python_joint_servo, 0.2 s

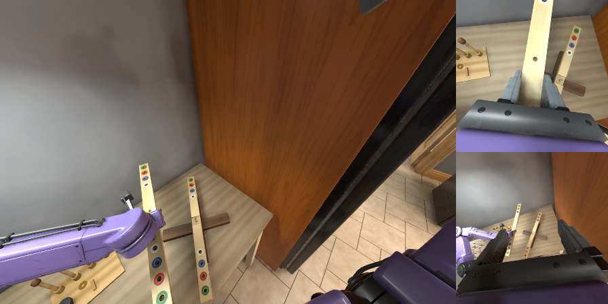R joints -20 123 -84 81 75 130 -22, 344 -275 1607, 67 42 -61, 43 -89 -15, 94. L joints 107 48 72 137 27 102 71, 446 140 1070, 57 11 -81, 18 -98 0, 40. Torso joints 838. Base. Camera 132 -26 1566, 74 -24 -63, -31 -95 0
right.servo_j([-0.345, 2.152, -1.469, 1.412, 1.312, 2.269, -0.388])
right.gripper.move(0.094)
left.servo_j([1.862, 0.842, 1.254, 2.388, 0.464, 1.776, 1.233])
left.gripper.move(0.040)
torso.move(0.838)
base.move(0.000, 0.000, 0.000)

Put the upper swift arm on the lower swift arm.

right.servo_j([-0.344, 2.151, -1.469, 1.413, 1.312, 2.269, -0.387])
left.servo_j([1.810, 0.902, 1.233, 2.407, 0.446, 1.588, 1.127])
left.gripper.move(0.030)
